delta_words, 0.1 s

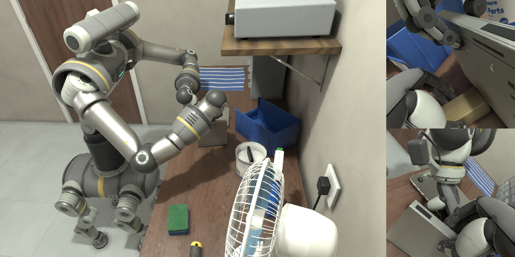R 25 645 849, 0 100 0, -2 0 100, 7, tips 14 31 104, 22 50 105, 5 50 104, -8 34 50, -18 33 45. L 13 734 903, 0 97 -26, -100 0 -1, 27, tips 13 -20 104, 20 -60 105, 5 -60 105, -8 -36 47, -18 -35 43. Camera 763, -5 61 79, 100 8 0

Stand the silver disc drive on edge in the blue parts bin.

R right 0 close 7t502524489i496489495m499488494r500501498l500501498 L left 10 up 29 away 16 cw 1 close 15t502480494i499509498m499509497r500501500l500500500
